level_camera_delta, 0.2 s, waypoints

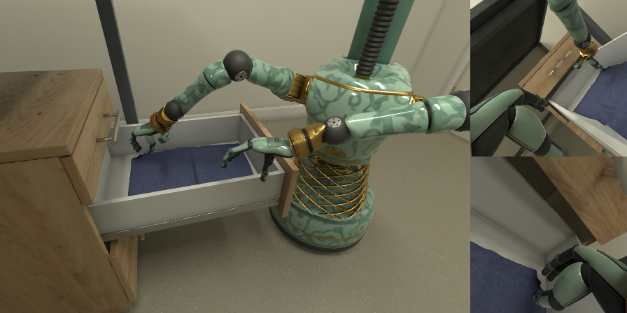R -278 454 641, -15 99 9, -97 -16 19, 26, tips 13 20 105, 18 58 106, 4 59 105. L 37 337 413, -45 89 -1, 89 45 2, 81, tips 13 10 103, 18 -89 104, 3 -89 105. Camera 820, 3 59 81, 100 -4 0

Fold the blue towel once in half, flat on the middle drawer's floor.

R491501503501508501501t500500500i500500500m500500500 L500500500
